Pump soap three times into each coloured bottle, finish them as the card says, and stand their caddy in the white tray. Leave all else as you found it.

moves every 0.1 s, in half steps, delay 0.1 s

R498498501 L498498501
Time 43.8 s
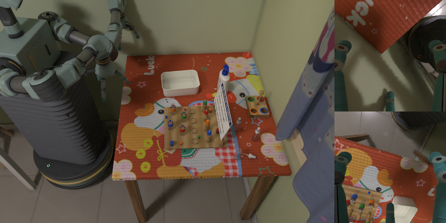C551 R433725475500600500520500598142t500418647i571541647m429541647e399662413 L437734578500600500480500402142t500582647i571459647m429459647e425705517

B502500497
B507498489
B514496477
B521494466
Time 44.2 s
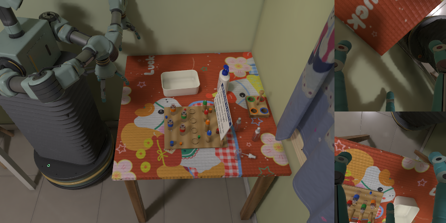C551 R433725472500600500522500597142t500418647i571541647m429541647e399662412 L439734576500600500478500403142t500582647i571459647m429459647e426705515

B528492455
B533490446
B538488438
B542486432
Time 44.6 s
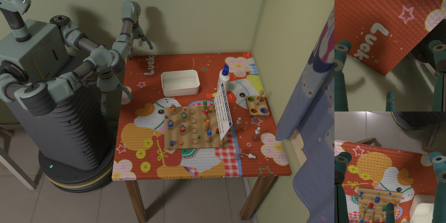C551 R439726450500600500536500593142t500418647i571541647m429541647e396662398 L460734552500600500464500407142t500582647i571459647m429459647e436705496

B545485427
B547484423
B548484421
B548484421
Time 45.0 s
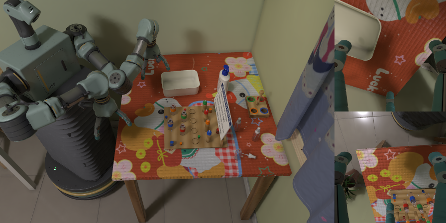C551 R440725416500600500556500583142t500418647i571541647m429541647e387662374 L483734510500600500444500417142t500582647i571459647m429459647e448705462

B546484423
B544485426
B542486431
B538488438
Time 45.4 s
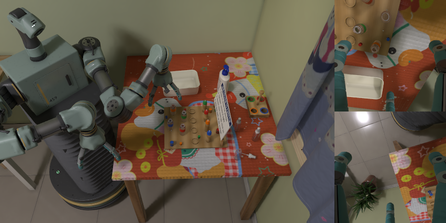C551 R433725381500600500573500568142t500418647i571541647m429541647e372662352 L496734462500600500427500432142t500582647i571459647m429459647e451705423

B533490447
B527492456
B521494465
B514496476
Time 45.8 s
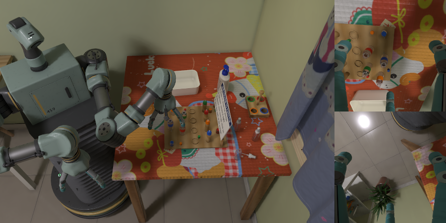C551 R423726357500600500583500555142t500418647i571541647m429541647e356662337 L498734427500600501417500445142t500582647i571459647m429459647e447705392

B507498488
hold
hold
hold
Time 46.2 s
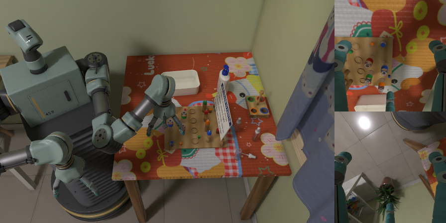C551 R421725354500600500585500553142t500418647i571541647m429541647e353662336 L498733423500600500415500447142t500582647i571459647m429459647e446705388

hold
hold
hold
hold
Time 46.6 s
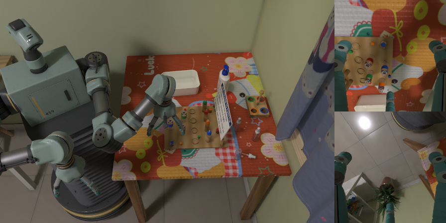C551 R422725354500600500585500553142t500418647i571541647m429541647e354662336 L498734423500600500416500447142t500582647i571459647m429459647e446705389

hold
Rt500505500i496498500m504498500 L494484516509494503500t500495500i495503500m505503500
Rt500512500i490494500m510494500 L490472535521488508500t500488500i489506500m511506500e504484499
Ri490494500m510494500 L488460558540478513500t500488500i490506500m510506500e513484502
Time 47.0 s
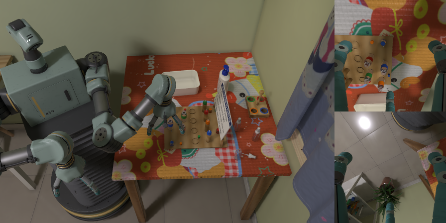C551 R421725354500600500584500554137t500423647i567538647m433538647e354662336 L498732425498600505417501444137t500577647i566462647m434462647e447704389

Rt500510499i491495499m509495499 L488454579556470519500t500490500i491505500m509505500
Rt500507500i491495500m509495500 L492450598567462520500t500494500i491506500m509506500
Rt500506500i490495500m510495500 L496448612571458520500t500495500i490506500m510506500
Rt500505500i490494500m510494500 L499442620573456522500t500495500i490506500m510506500
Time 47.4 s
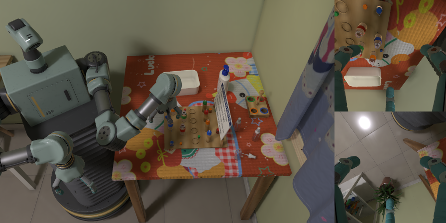C551 R421725354500600500584500553112t500435647i555532647m445532647e354662336 L496724441483591537429514431111t500566647i554469647m446469647e453705391

Rt500506500i490494500m510494500 L497434620573456522500t500494500i490505500m510505500
Rt500507500i490494500m510494500 L494426617573456522500t500493500i490505500m510505500
Rt500508500i490494500m510494500 L491418609571454520500t500492500i490506500m510506500
Rt500508500i490494500m510494500 L490408599571454520500t500491500i490506500m510506500
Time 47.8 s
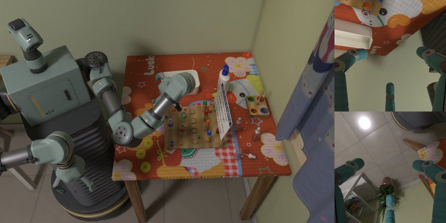C551 R422725354500600500585500553088t500443647i543525647m457525647e354662336 L495712462459566563445537425089t500558647i543475647m457475647e467711398

Rt500508500i490494500m510494500 L489398589571454520500t500491500i490506500m510506500e584534562
Rt500509500i490494500m510494500 L490390576571452520500t500491500i490506500m510506500e580528565
Rt500509500i489494500m511494500 L488382562573452520500t500491500i489506500m511506500e580522572
Rt500512500i495497500m505497500 L489374547570450518500t500489500i495503500m505503500e582524584
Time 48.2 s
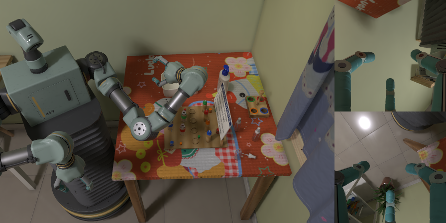C551 R422725354500600500585500553064t500453647i532518647m468518647e354662336 L492693476434531568459562433064t500547647i532482647m468482647e482716410

Rt500512500i495497500m505497500 L491370532570450518500t500488500i495503500m505503500e583522594
Rt500512500 L492366515570450518500t500487500e579512595
Rt500504499i493496498m507496498 L496364499570450516500t500495499i492505498m508505498e573500595
Rt500517494i477487489m523487489 L498362480570450516500t500483494i477513489m523513489e566490593
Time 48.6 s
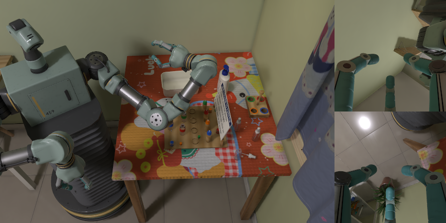C551 R422725355500600500584500553049t500465647i527516647m473516647e354662336 L491673479416502555468580449048t500534647i527484647m473484647e492719422

Rt500503499i496498499m504498499 L500364465569448515500t500495498i495503498m505503498e564476595
Rt500514496i487492494m513492494 L505368448569448513500t500499501i506497502m494497502e559470597
Rt500495503i513507505m487507505 L512376436569446508500e555458600
L518386421569446506500i509495503m491495503
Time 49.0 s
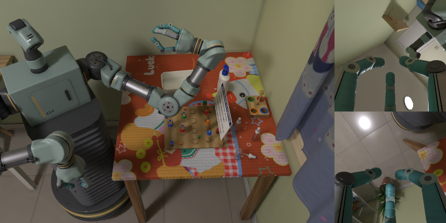C551 R422725355500600500585500553021t500477644i514508642m486508642e354662336 L492647470404477518473594480039t500529646i523487646m477487646e506713442

L526400413570446502500
L534418406569446500500
L544438405568446498500
L557466414567444494500
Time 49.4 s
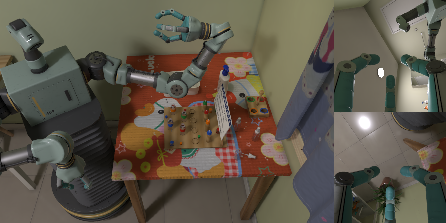C551 R422725355500600500585500553044t500470646i526515646m474515646e354662336 L497633455404476483475596507045t500530647i526485647m474485647e512705456

L567490425566444490500
L579518443563442487500
L586540459559440482500
L591560475551442476500
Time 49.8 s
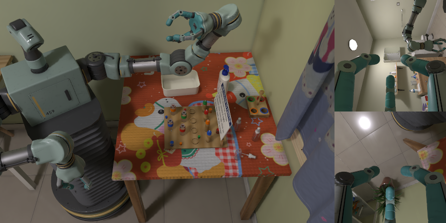C551 R422725355500600500585500553045t500469646i526515646m474515646e354662336 L510633441415495447473590535045t500530647i527485647m473485647e515691475

L590572487546446472500
L587582499541452469500
L584588508540458465500
L584594516538464461500
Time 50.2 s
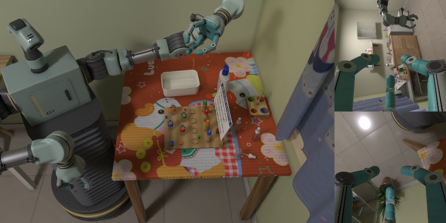C551 R422725355500600500585500553045t500469646i526515646m474515646e354662336 L528648439440528425474582551045t500530647i527485647m473485647e512678493

L586600528541468456500
L587606538544472451500
L588608551547478448500e485476527
L587608559549484448500e487480525
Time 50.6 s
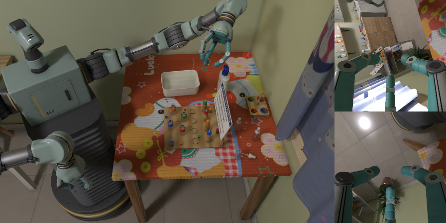C551 R422725355500600500585500553045t500469646i526515646m474515646e354662336 L544667444464559428485573567045t500530647i527485647m473485647e510673499

L584604571553490446500e489476524
L581600582555496448500e491482519
L580590593560504448500e491482511
L578582600562510450500e495486506
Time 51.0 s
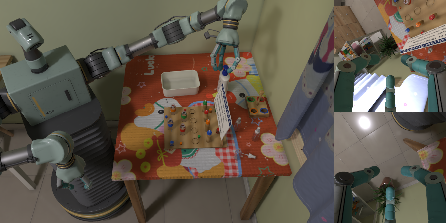C551 R422725355500600500584500553045t500469646i526515646m474515646e354662336 L558683456486583446499555584045t500530647i527485647m473485647e508671503

L573570603563514454500
L564558600559516461500
L549538579548514471500
L533522553534510481500
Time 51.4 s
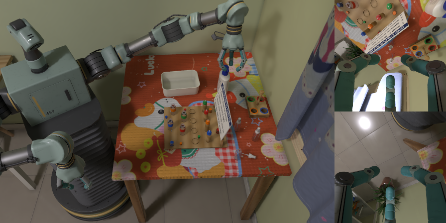C551 R422725355500600500585500553045t500469646i526515646m474515646e354662336 L572697475508598481518517597045t500530647i527485647m473485647e507670505

L514508527519506488500
hold
hold
L496496501
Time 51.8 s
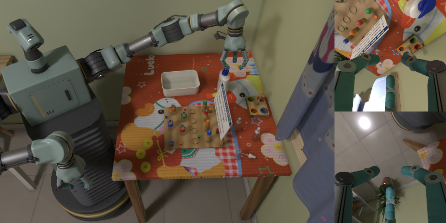C551 R422725354500600500585500553045t500469646i526515646m474515646e354662336 L575699479512599489521508597045t500530647i527485647m473485647e507670505

hold
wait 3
R496496501 L492494500
R494496502 L490492501
hold
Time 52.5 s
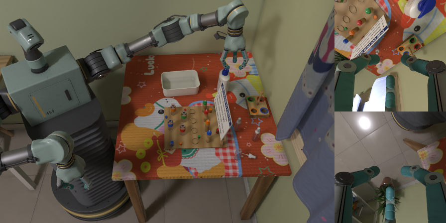C551 R422725355500600500585500553045t500469646i526515646m474515646e354662336 L575698479512599489521508597045t500530647i527485647m473485647e507670505

hold
hold
Lt500498500i503498500m497498500
Lt500480500i504497500m496497500
Lt500470491
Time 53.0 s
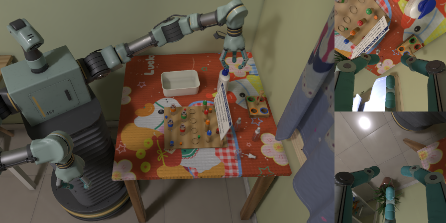C551 R421725355500600500585500553045t500469646i526515646m474515646e353662336 L574698479512599489521508597045t500526647i528484647m472484647e507670506

Lt500464479
Lt500464469
Lt500471470m499500500
Lt500480477
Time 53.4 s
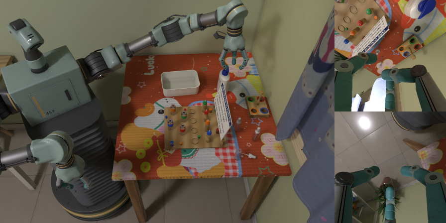C551 R421725355500600500585500553045t500469646i526515646m474515646e353662336 L574698479512599489521508597043t500482619i530482647m470482647e507670506

hold
Lt500497491
hold
Lt500500496
Lt500500497
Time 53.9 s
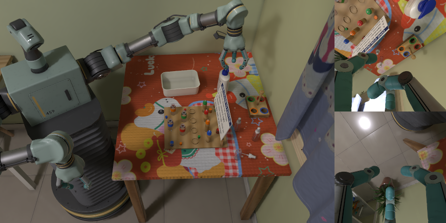C551 R421725355500600500585500553045t500469646i526515646m474515646e353662336 L574698479512599489521508597050t500472602i531482647m469482647e507670506

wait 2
L494510521491492498500
L491524545482482495500
L484548578464466490500t500500501
L479566603450456488500
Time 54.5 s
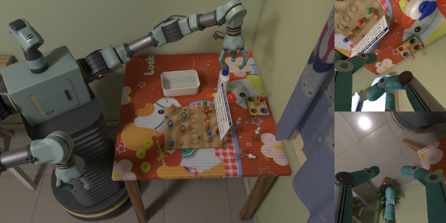C551 R421725354500600500585500553045t500469646i526515646m474515646e353662336 L574701482515598484515514598050t500472601i530482647m469482647e505679514

L476582622440448489500t500500502e455676606
L475588631435446493500t500500501e433664598
L475590639438450496500e422636588
L474588642439454500500e417612577
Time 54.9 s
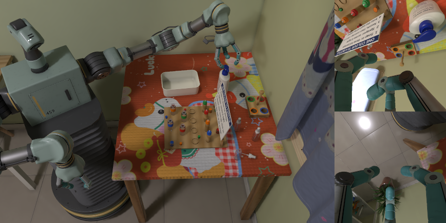C551 R421725355500600500585500553045t500469646i526515646m474515646e353662336 L571715501528586458489546588050t500472602i530482647m469482647e495707531

L479584623438460502500e428588557
L485580601439462504500e438578538
L494562562451472504500e459558517
L499544532468480504500e480540504
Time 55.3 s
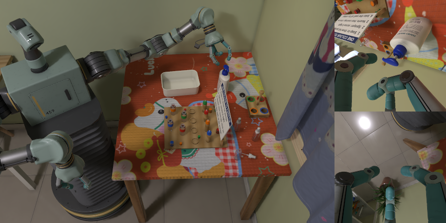C551 R421725355500600500585500553045t500469646i526515646m474515646e353662336 L568727519539570440472570565050t500472602i530482647m469482647e486719539

L502522508484490501500e493520498
L501508502e499510496
hold
hold
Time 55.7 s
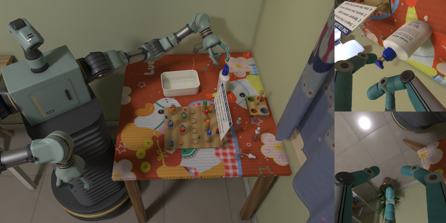C551 R421725354500600500585500553045t500469646i526515646m474515646e353662336 L569733523543562434466579551050t500472602i530482647m469482647e483724539

hold
hold
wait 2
L498496499
hold
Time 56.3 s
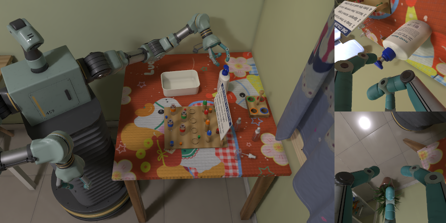C551 R421725355500600500585500553045t500469646i526515646m474515646e353662336 L569733523543562434466579551050t500472602i530482647m469482647e483724539

hold
L498496501
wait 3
L501510489
L506522477
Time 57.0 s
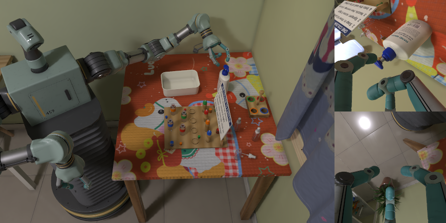C551 R421725355500600500585500553045t500469646i526515646m474515646e353662336 L569733523543562434466579551050t500472602i530482647m469482647e483724539

L510536470e500518492
L513538467
L513534473
L510526478
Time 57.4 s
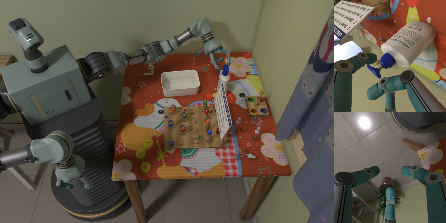C551 R421725355500600500585500553045t500469646i526515646m474515646e353662336 L571740518543562434466579552050t500472602i531482647m469482647e483728537

L505514488
hold
L498498499
hold
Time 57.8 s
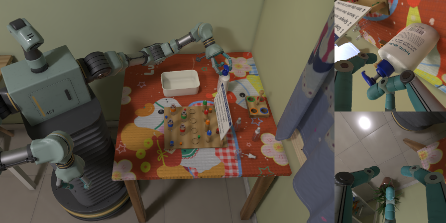C551 R421725355500600500584500553045t500469646i526515646m474515646e353662336 L573743516543562434466579551050t500472602i531482647m469482647e483729536

hold
Li487508501m513507501
Li489507503m512506503
Li488507502m512507502
Li485509498m514508499
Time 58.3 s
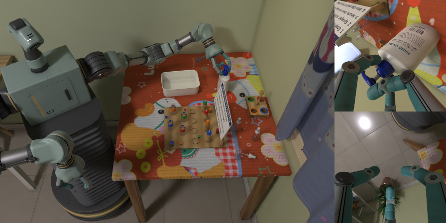C551 R421725355500600500585500553045t500469646i526515646m474515646e353662336 L573742516543562434466579551037t500472602i522488649m477487650e483729536

L498498499500502500500i483509497m516509498
Li482509496m518508497
Li481508494m519507496
Lm519505495
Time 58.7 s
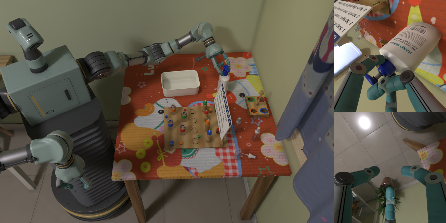C551 R421725355500600500585500553045t500469646i526515646m474515646e353662336 L573742516543561434467579551034t500472602i519491651m476490652e484729536

L498504501
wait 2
L498484501
L496460501500500500500
L496434501
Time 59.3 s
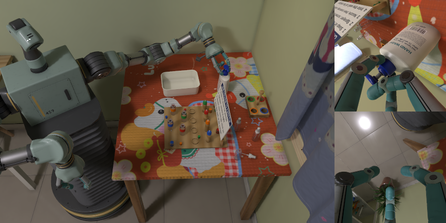C551 R421725355500600500585500553045t500469646i526515646m474515646e353662336 L573741516543561434466579552033t500472602i520493651m477492653e484727537

L494412500
L486402496
L475402493499504498500
L454398487499510498500
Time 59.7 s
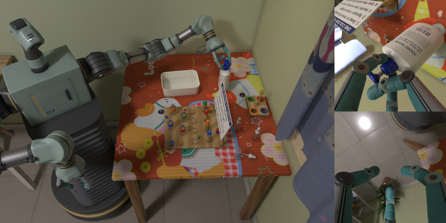C551 R421725355500600500585500553045t500469646i526515646m474515646e353662336 L572728516543561434467579552032t500472602i519498650m477493653e485721539

L430392477500516500500
L410388465500522500500e491470519
L399388449500528500500e492472515
L396400427500534500500e504474505
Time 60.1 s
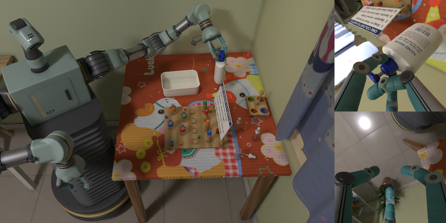C551 R421725355500600500584500553045t500469646i526515646m474515646e353662336 L561710511537561430472579555032t500472602i519498650m477493653e483715543

L400418405502542501500e513476494
L408440384502546501500
L418458368500550500500
L428472359498550501500
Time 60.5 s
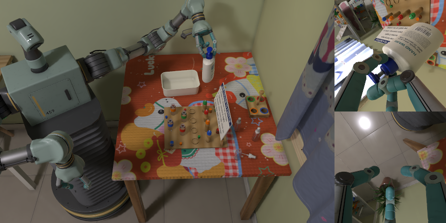C551 R421725355500600500585500553045t500469646i526515646m474515646e353662336 L544698494520563425485578561032t500472602i519498650m477493653e486712541

L436482352496550499500
L443486348498548501500e548484450
L451488346500546500500e551470447
L457488344502544499500e552454444
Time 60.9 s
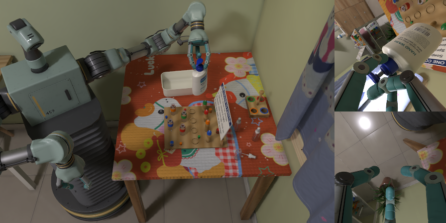C551 R421725355500600500584500553045t500469646i526515646m474515646e353662336 L535695472500562422501578562032t500472602i519498650m477493653e491711536

L462490340502542499500
L466492339502540499500
L470494338500540500500
L474498339496540501500
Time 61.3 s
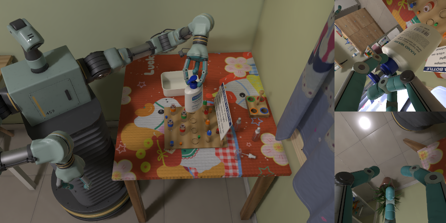C551 R421725355500600500584500553045t500469646i526515646m474515646e353662336 L528695445480564426517577562032t500472602i519498650m477493653e500701527

L477504340494540502500
L479522354492536502500
L482542372492530500500
L487568403494522500500
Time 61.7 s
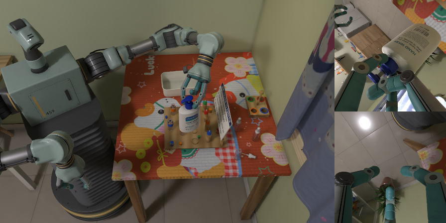C551 R421725355500600500584500553045t500469646i526515646m474515646e353662336 L523696419462563432530578555032t500472602i519498650m477493653e507683513

L494588433496516499500
L498600459498510499500e513508460
L499604475498506499500e509512474
L498602488e507518483
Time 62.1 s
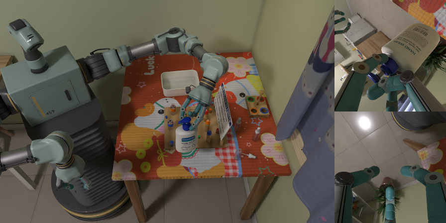C551 R421725355500600500584500553045t500469646i526515646m474515646e353662336 L521712404454562436536579550032t500472602i519498650m477493653e511681501

L499600496
L498594501
L499582502
L498554501
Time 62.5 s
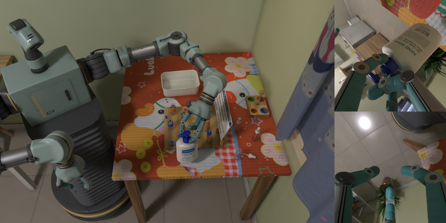C551 R421725355500600500584500554045t500469646i526515646m474515646e353662336 L521728403453561436537579549032t500472602i519498650m477493653e511685500

hold
L496504501
hold
hold
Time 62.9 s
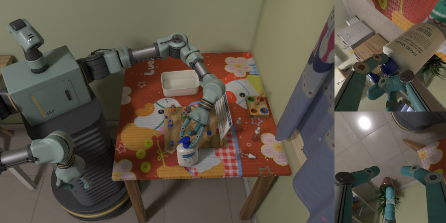C551 R421725355500600500585500553045t500469646i526515646m474515646e353662336 L522735403453561436537579549032t500472602i519498650m477493653e512687500

hold
hold
hold
hold
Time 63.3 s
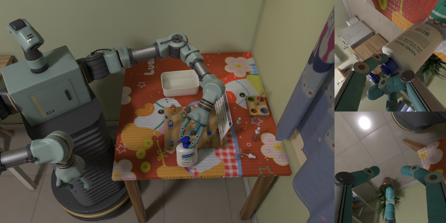C551 R421725355500600500585500553045t500469646i526515646m474515646e353662336 L521735403454561436537579549032t500472602i519498650m477493653e512687500

hold
hold
hold
hold
